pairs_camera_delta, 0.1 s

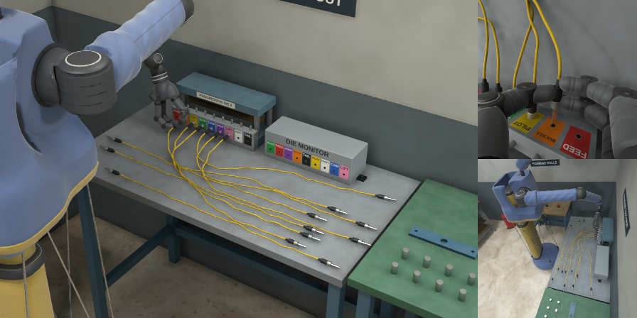R -233 -119 2711, 29 93 24, -79 9 61, 4, tips 0 -14 158, 15 11 160, -15 14 161. Base. Camera 1414, 0 -84 -55

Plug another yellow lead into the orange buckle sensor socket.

position x=+3 y=-3 z=+6 rotation rx=+0.0 ry=-0.5 rz=-0.2 grip=-4 thumb thumb_x=+0 thumb_y=+13 thumb_z=-8 index index_x=+0 index_y=-10 index_z=-5 middle middle_x=+0 middle_y=-12 middle_z=-6 | base forward=+0 left=+0 turn_left=+0.0
